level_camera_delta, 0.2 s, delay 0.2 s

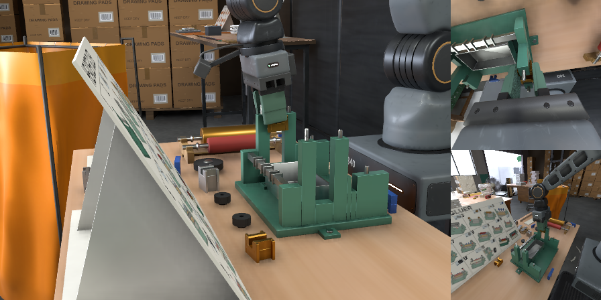R 72 169 882, 14 99 4, -23 0 97, 25. Base. Camera 297, -1 25 97, 100 3 0

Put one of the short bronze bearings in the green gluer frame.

R497516499509500458496 B500500500
